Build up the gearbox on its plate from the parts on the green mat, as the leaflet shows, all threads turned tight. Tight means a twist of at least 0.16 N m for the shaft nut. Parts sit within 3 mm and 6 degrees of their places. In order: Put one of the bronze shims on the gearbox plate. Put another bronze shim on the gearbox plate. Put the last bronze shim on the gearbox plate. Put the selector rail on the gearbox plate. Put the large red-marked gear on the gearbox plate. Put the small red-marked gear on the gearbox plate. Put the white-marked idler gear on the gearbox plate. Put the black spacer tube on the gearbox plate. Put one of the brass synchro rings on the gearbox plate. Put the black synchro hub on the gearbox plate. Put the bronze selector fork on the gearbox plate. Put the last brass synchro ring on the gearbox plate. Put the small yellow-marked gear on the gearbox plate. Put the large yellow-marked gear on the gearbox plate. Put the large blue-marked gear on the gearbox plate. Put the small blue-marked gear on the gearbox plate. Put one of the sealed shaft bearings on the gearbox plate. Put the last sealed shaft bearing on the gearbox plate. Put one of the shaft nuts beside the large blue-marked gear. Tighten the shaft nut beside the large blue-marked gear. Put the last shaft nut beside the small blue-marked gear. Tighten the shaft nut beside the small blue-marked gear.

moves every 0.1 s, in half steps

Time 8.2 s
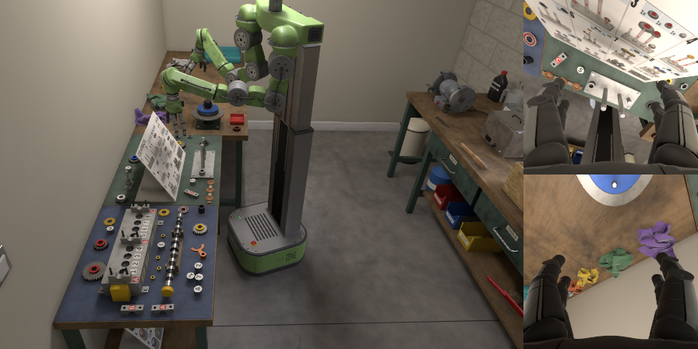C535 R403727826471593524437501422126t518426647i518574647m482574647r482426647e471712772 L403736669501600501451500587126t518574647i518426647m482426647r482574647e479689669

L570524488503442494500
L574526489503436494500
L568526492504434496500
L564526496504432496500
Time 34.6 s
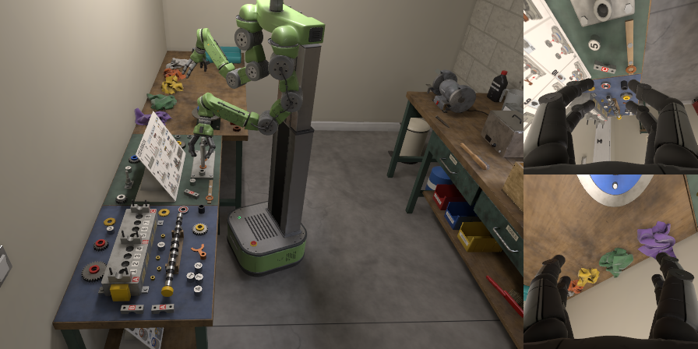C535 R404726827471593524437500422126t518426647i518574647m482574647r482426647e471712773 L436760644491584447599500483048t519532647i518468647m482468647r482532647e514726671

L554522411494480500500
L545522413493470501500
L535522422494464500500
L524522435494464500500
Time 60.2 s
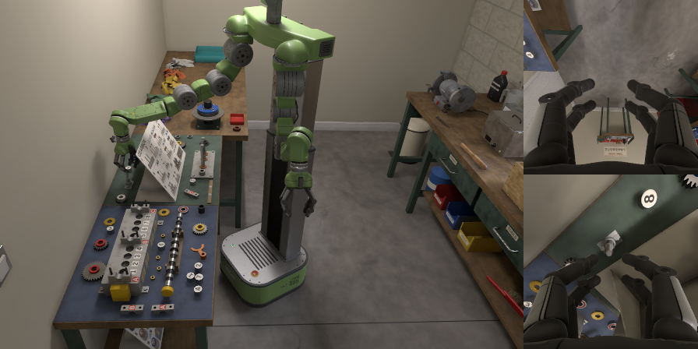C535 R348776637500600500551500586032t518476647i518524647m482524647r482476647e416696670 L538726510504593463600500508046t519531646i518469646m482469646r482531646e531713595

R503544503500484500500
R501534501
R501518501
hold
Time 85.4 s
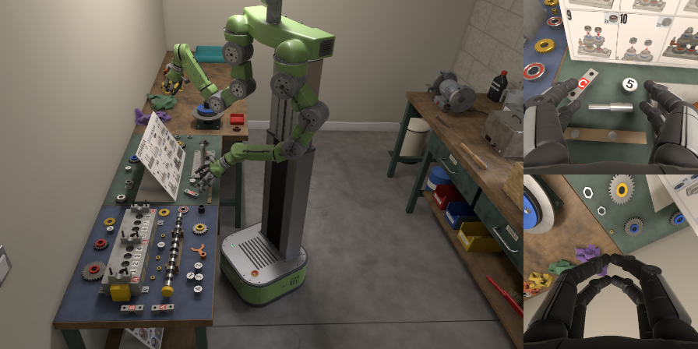C535 R383726749467593518451500413000t518494646i518506646m482507645r482494646e453719710 L432791636424564493491500600094t519555647i518445647m482445647r482555647e542719608

hold
L501500499
hold
L501498499500498500500t500497500i500502500m500502500r500498500
Rm500496499 L503498500500492494500t500492500i500508500m500508500r500492500
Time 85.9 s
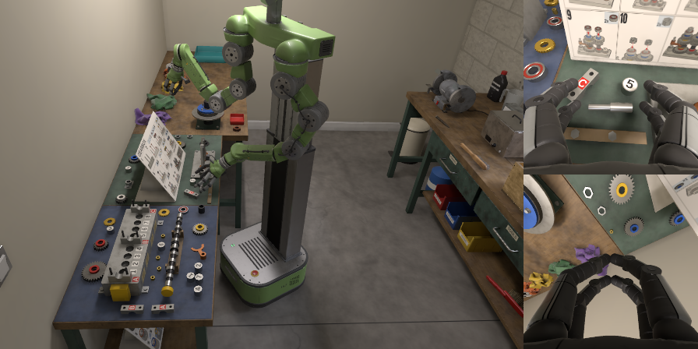C535 R383726749467593518451500413000t518494646i518506646m482507645r482494646e453719710 L432791636424564492490500599093t519555647i518445647m482445647r482554647e542719608

L501496501502484490500t500488500i500511500m500512500r500488500
L500494500504474486500i500511500m500512500r500488500
L500492500504466483500t500494500i500511500m500512500r500488500
Rr500504498 L501494499505462479500t500496500i500512500m500512500r500488500
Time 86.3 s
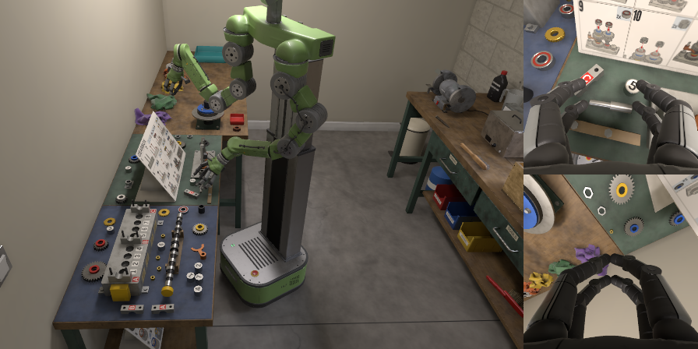C535 R383725749467593518451500413000t518494646i518506646m482506646r482493646e453719710 L433790636433571481472500596069t519543647i518458647m482458647r482541647e537718611

L500492500508462479500t500496500i500512500m500512500r500488500
L500492500509462481500t500493500i500512500m500512500r500488500
L500494500509462481500t500489500i500512500m500512500r500488500
Rt500502499 L500494497511462482500t500488500i500507500m500505500r500495500
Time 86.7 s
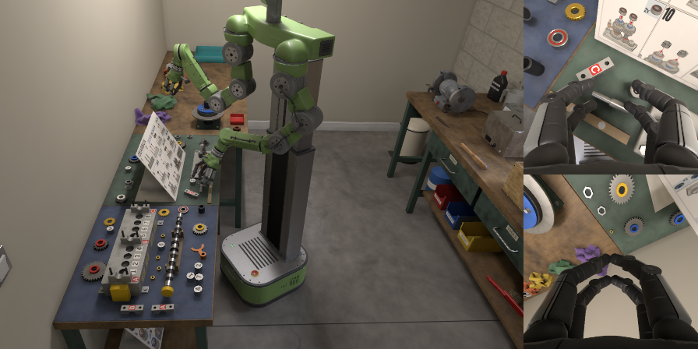C535 R383726749467593518451500413000t518494646i518506646m482506646r482494646e453719710 L433789636451582469446500584048t519535647i518471647m482472647r482527647e527717616

L500494497514462482500t500488500i500506500m500505500r500495500
L500496497515462484500t500499500i500503499m500503499r500497499
Rr500503499 L500496497515462484500t500495499i500512497m500513497r500487497
L502498496516462485500t500496500i500502500m500503500r500498500
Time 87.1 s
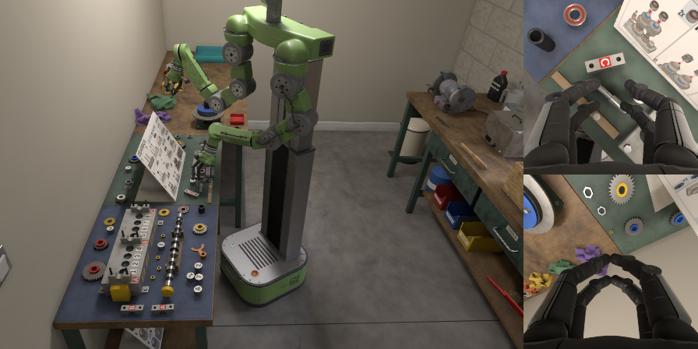C535 R383726749467593518451500413000t518493646i518506646m482506646r482494646e453719710 L433789635471590467425500566033t519527646i518479646m482479646r482521646e518715621

L502500496516462488500t500494499i500505499m500504499r500496499
L500502494518462490500t500489497i500512496m500511496r500489496
L502502496519462491500t500499500i500499500m500499500r500501500
L502502496519462491500i500495502m500495502r500505502
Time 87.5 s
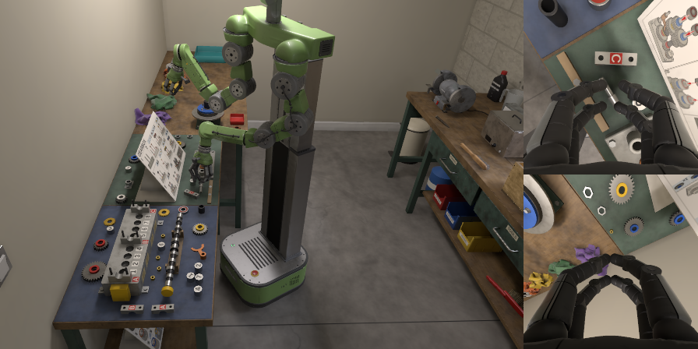C535 R383726749467593518451500413000t518493646i518506646m482506646r482493646e453719710 L433789635487596474409500542013t519517645i518488644m482487644r482512644e511714622

L502504496520462492500i500491503r500509503
L502504496522462494500
L503506494520462495500e488498492
L503506494520464498500
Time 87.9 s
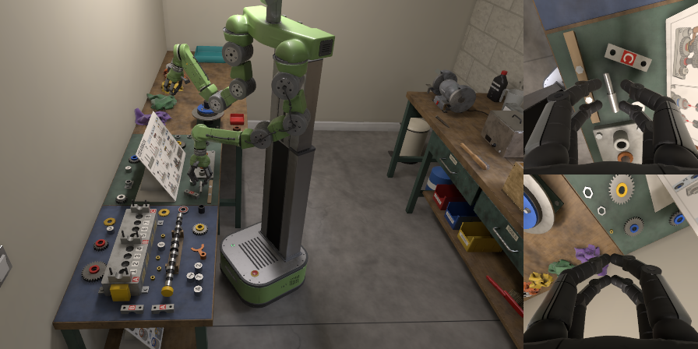C535 R383726749467593518451500413000t518493646i518506646m482506646r482493646e454719710 L434791634498599487401500514026t519521646i518479647m482479647r482521646e508714621

L503504494521466500500
L504504496517470501500
L503502497511478501500
L503502497506488500500
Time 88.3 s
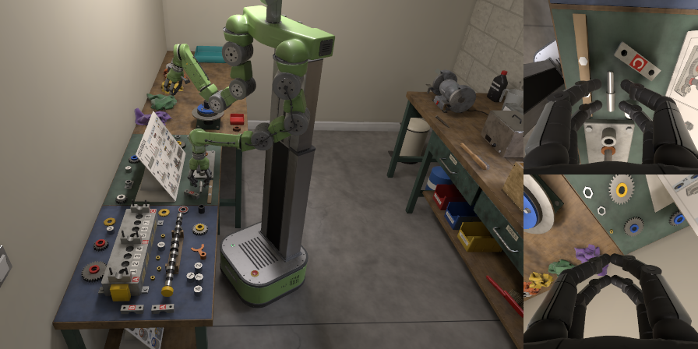C535 R383726749467593518451500413000t518493646i518506646m482506646r482493646e454719710 L434792634500600499400500492026t519521646i518479647m482479647r482521646e508715619

hold
hold
L504518499
L504536499501502501500
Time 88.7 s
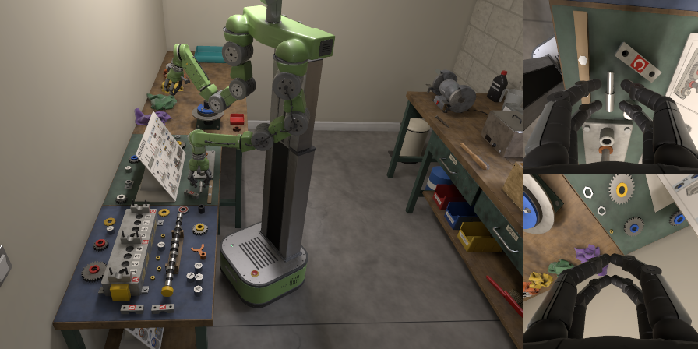C535 R383726749467593518451500413000t518493646i518506646m482506646r482493646e453719710 L434794634500600500400500490026t519521646i518479647m482479647r482521646e508716619

L504538499
L503528500
L503516500
hold
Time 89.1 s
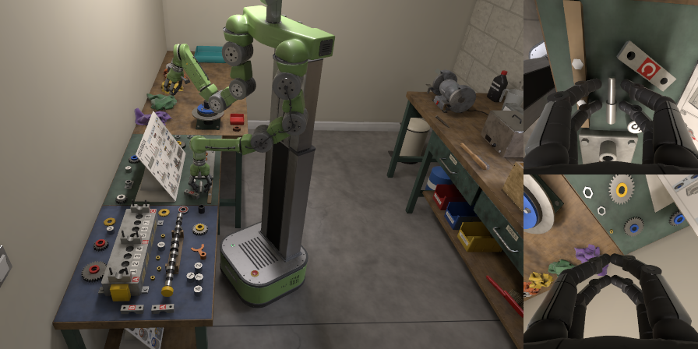C535 R383726749467593518451500413000t518493646i518506646m482506646r482493646e453719710 L434800634500600500400500491026t519521646i518479647m482479647r482521646e508718619

hold
hold
Lt500496500i500505500m500505500r500495500
hold
Lt500496500i500505500m500505500
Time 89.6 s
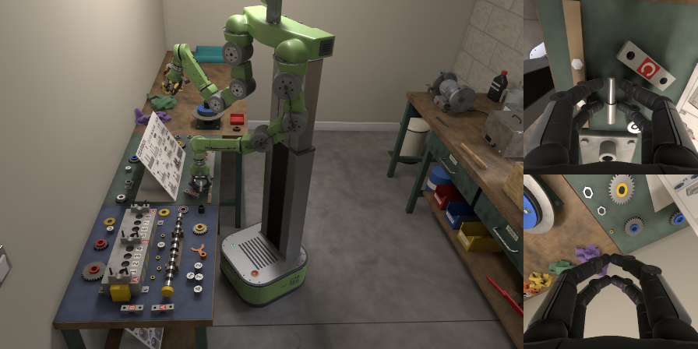C535 R383726749467593518451500413000t518493646i518506646m482506646r482493646e453719710 L434800634500600500400500491019t519518646i518483647m482483647r482517647e508718619

Lt500496500i500505500m500505500r500495500
Lt500496500i500505500m500505500r500495500
Lt500496500i500505500m500505500r500500499
Lt500496501i500505500m500500499r500501500
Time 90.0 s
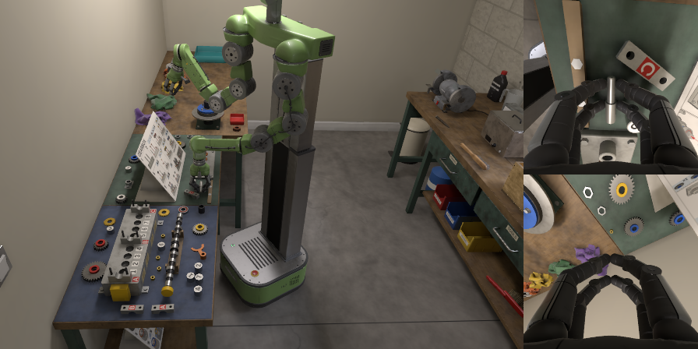C535 R383726749467593518451500413000t518493646i518506646m482506646r482493646e453719710 L434800634500600500400500491010t519514646i518487647m482485647r482517647e508718619

Lt500496500i500505500m500500499
Lt500496498i500508497m500510497r500490497
Lt500486492i500523488m500525489r500475489
Lt500476486i500535477m500537479r500463479
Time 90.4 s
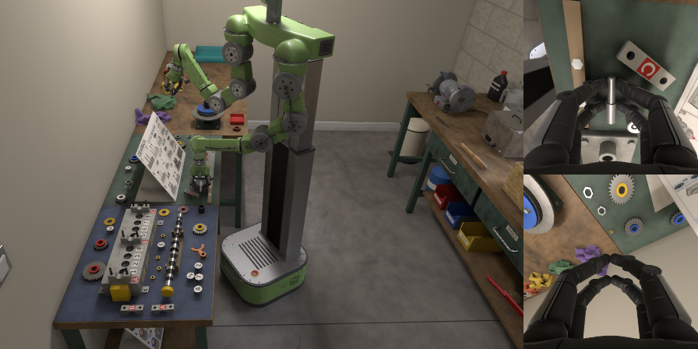C535 R383726749467593518451500413000t518493646i518506646m482506646r482493646e453719710 L434800634500600500400500491006t519512646i518490646m482487646r482516646e508718619

Lt500474485i500536475m500538476r500461476
Li500536476
Li500535477r500462477
L503494500
L503484500
L503470500497502500500
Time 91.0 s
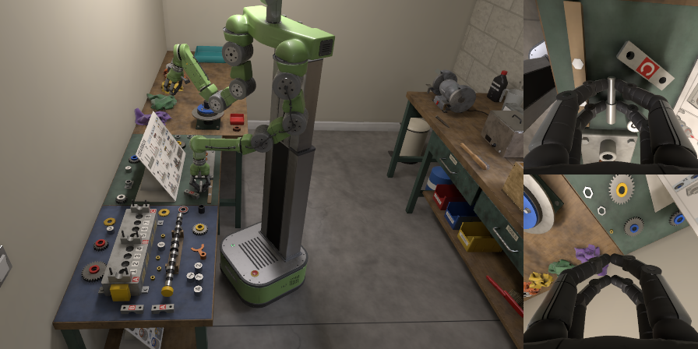C535 R383726749467593518451500413000t518493646i518506646m482506646r482493646e454719710 L434799634500600500400500491005t519511645i518490646m482488646r482515646e508717619

L503456500496504498500
L503452503490512498500
L502458509480522499500
L504468510472530501500
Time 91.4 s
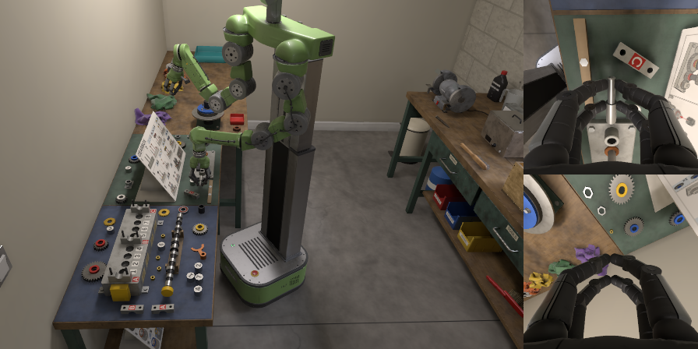C535 R383726749467593518451500413000t518493646i518506646m482506646r482493646e454719710 L434790634500600492400500500005t519511645i518490646m482488646r482515646e508715620

L504474510470534503500
L505476512469536504500
L505476512469536507500
L505478512470534508500e512490513
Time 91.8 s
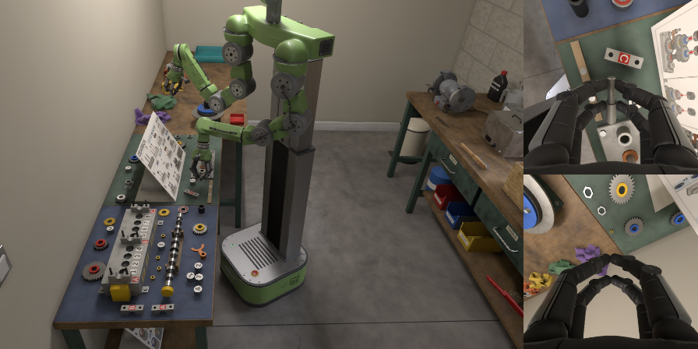C535 R383726749467593518451500413000t518493646i518506646m482506646r482493646e454719710 L434784636491595470404499527005t519511645i518490646m482488646r482515646e510713624

Re500500500 L505478512468532510500e514490512
L505478512468532513500
L506478513471530516500
L505476514472530517500
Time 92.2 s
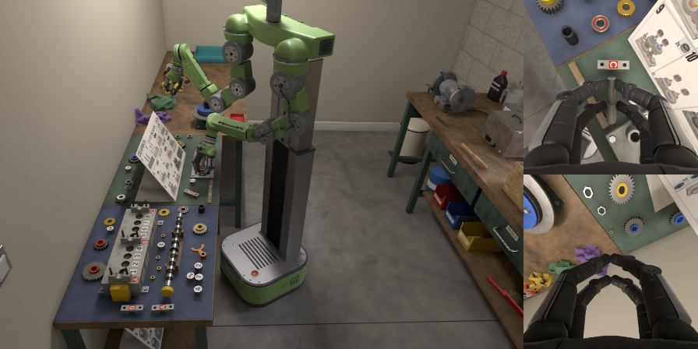C535 R383726749467593518451500413000t518493646i518506646m482506646r482493646e454719710 L435779639473584453413499549005t519511645i518490646m482488646r482515646e514712625

L505478514472530517500
L503478516472528520500
L503478516473526521500
L505480517475528523500
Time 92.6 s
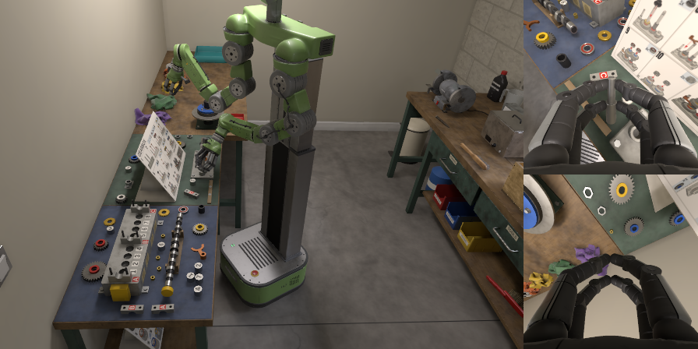C535 R383726749467593518451500413000t518493646i518506646m482506646r482493646e454719710 L434774642451568445425500567005t519511645i518490646m482488646r482515646e519713624

L505482520476528524500
L503486521478526526500
L503488524479526527500
L504492526479528527500
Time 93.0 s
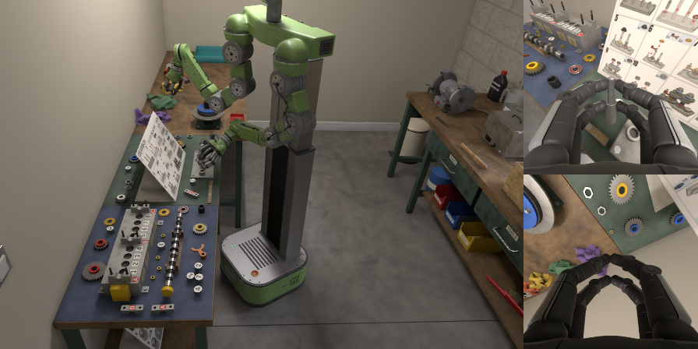C535 R383726749467593518451500413000t518493646i518506646m482506646r482493646e454719710 L434771647429547448440499580005t519511645i518490646m482488646r482515646e523715622

L504496529480528529500
Rt500503498i500496498 L503500530483528529500
L503502533484528530500
Rt500503499 L503508536486528532500
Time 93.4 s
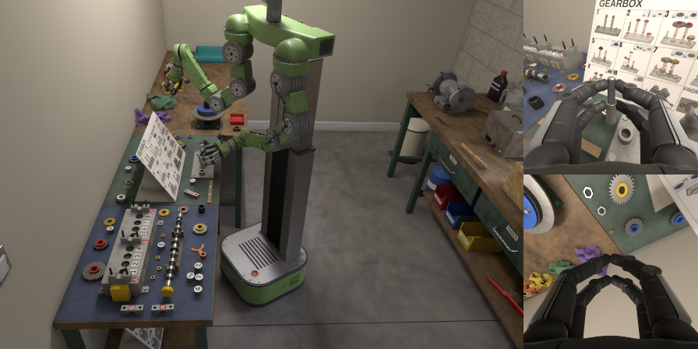C535 R383726749467593518451500413000t518493646i518506646m482506646r482493646e454719710 L434770654412523460458500591005t519511645i518490646m482488646r482515646e525719621

L503516536489528532500
L501524531492524526500
L502532526493520520500
L502528514497512511500
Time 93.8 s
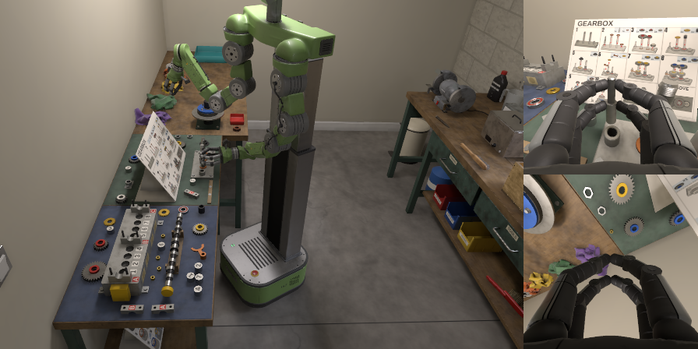C535 R383726749467593518451500413000t518494646i518506646m482506646r482493646e454719710 L434774661403502475475500597005t519511645i518490646m482488646r482515646e524724625

L504514504500506506500
L503502500
hold
hold
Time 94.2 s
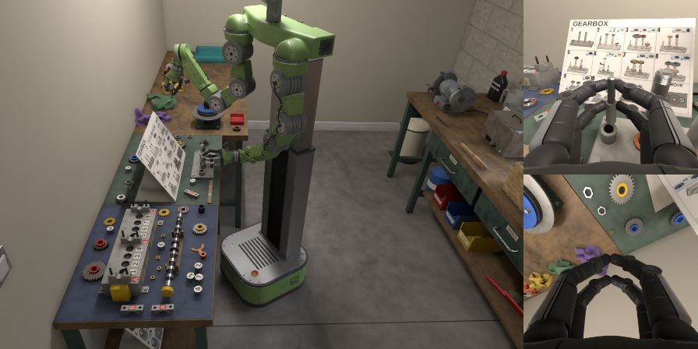C535 R383726749467593518451500413000t518494646i518506646m482506646r482493646e454719710 L434776662402500478478500598005t519511645i518490646m482488646r482515646e523725626

Rt500502499i500497499
L501500499499500499500
L500514497497498497500
L500528494497498497500
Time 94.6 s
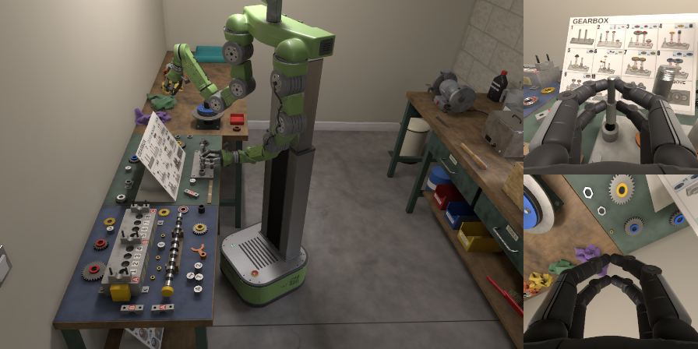C535 R383726749467593518451500413000t518493646i518506646m482506646r482493646e454719710 L434778662403501477477501597005t519511645i518490646m482488646r482515646e523725627

L500528497497500497500
L501522499
L503520500
L503524497
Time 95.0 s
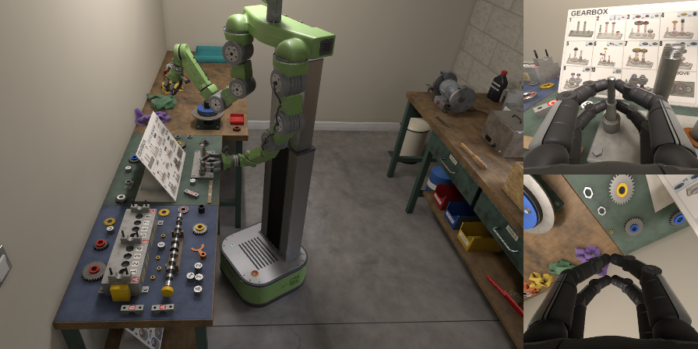C535 R383725749467593518451500413000t518493646i518506646m482506646r482493646e454719710 L434784662403501477477502597005t519511645i518490646m482488646r482515646e521726630

L500522497
L501522499
hold
hold
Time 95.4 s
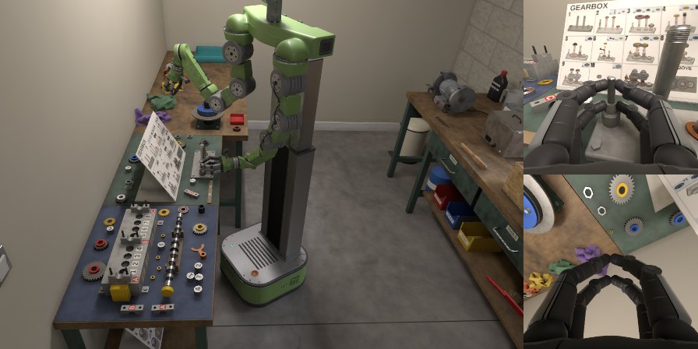C535 R383726749467593518451500413000t518493646i518506646m482506646r482493646e454719710 L434787662403501477477502597005t519511645i518490646m482488646r482515646e519726634

hold
L500502497
Lt500481490i500528484m500529484r500470484
Lt500493497i500510496m500511496r500489496
Lt500501500i500499500m500500501r500501500
Lt500501500i500499500m500499500r500501500
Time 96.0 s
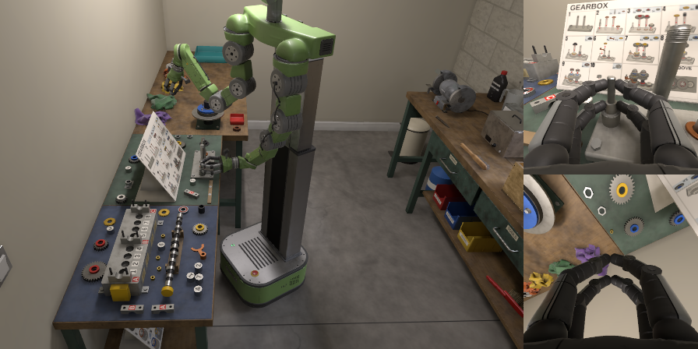C535 R383725749467593518451500413000t518493646i518506646m482506646r482493646e454719710 L434787662403501477477502597008t519512646i518489646m482487647r482516646e519726634

L500502497t500502500i500499500m500499500r500501500
Lt500502500i500499500m500498499r500501500
Lt500505500i500494500m500495500r500504500
Lt500505501i500493500m500495500r500504500
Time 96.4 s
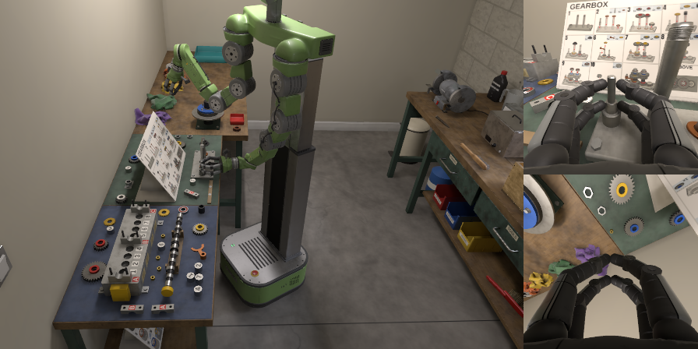C535 R383726749467593518451500413000t518493646i518506646m482506646r482493646e454719710 L433787662403502477477502597013t519516646i518486646m482484647r482518647e519726634

Lr500504500
Lr500501500
L503496500r500499500
Rt500503499 L503486500
